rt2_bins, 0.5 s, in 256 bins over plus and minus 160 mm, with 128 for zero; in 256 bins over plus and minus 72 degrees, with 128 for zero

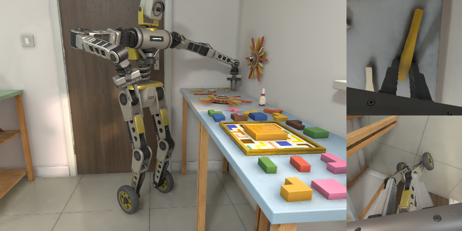R 382 -411 941, -8 39 -92, -30 -89 -35, 28. L 272 716 842, 0 0 -100, 87 49 0, 18. Base. Camera 1255 -1100 1145, -65 71 -26, 74 67 0

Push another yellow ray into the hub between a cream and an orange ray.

0 128 128 128 128 128 128 190 127 126 141 128 128 128 222 128 128 128
